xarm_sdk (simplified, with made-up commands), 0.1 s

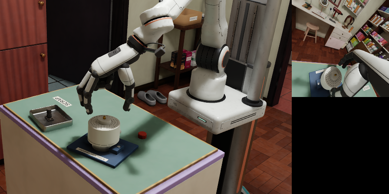R 654 127 161, 0 -1 -100, 91 -42 0, 92, tips 21 10 177, 34 123 178, 9 123 178, -14 57 93, -30 55 85. Base. Camera 1233 981 671, -59 -69 -42, -78 62 8
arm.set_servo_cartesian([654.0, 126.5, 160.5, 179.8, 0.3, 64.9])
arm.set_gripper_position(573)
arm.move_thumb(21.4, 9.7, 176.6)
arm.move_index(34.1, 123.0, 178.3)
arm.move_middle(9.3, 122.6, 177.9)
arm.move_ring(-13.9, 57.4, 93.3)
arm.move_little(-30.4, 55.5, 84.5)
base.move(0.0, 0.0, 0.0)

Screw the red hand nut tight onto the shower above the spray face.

arm.set_servo_cartesian([612.4, 130.0, 162.6, 179.8, 0.4, 61.9])
arm.set_gripper_position(452)
arm.move_thumb(21.4, 20.7, 176.6)
arm.move_index(34.1, 112.0, 178.3)
arm.move_middle(9.3, 110.6, 177.9)
arm.move_ring(-14.0, 57.4, 93.5)
arm.move_little(-29.7, 56.0, 84.1)
base.move(-0.1, 0.0, 0.0)
